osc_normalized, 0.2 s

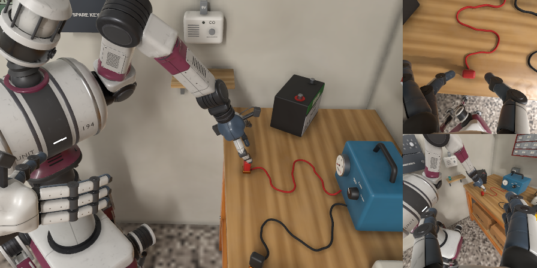R 494 -85 386, -27 92 -28, 96 27 -3, 126, tips 0 -75 145, 23 74 147, 0 74 147, -23 74 147. L 458 455 91, 34 35 -87, 72 -70 0, 57, tips 0 38 145, 23 -102 129, 0 -36 147, -23 -102 129. Camera 950 -211 810, -56 54 -63, 69 73 0

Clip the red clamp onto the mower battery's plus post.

[0.000, 0.000, 0.000, 0.000, 0.000, 0.000, -1.00, 0.000, 0.000, 0.000, 0.000, 0.000, 0.000, 0.000, 0.000, 0.000, 0.000, 0.000, 0.000, 0.000, -0.001, -0.003, 0.000, 0.000, 0.000, 0.11, 0.000, 0.000, 0.000, 0.000, 0.000, 0.000, 0.000, 0.008, -0.002, 0.000, 0.000, 0.000]
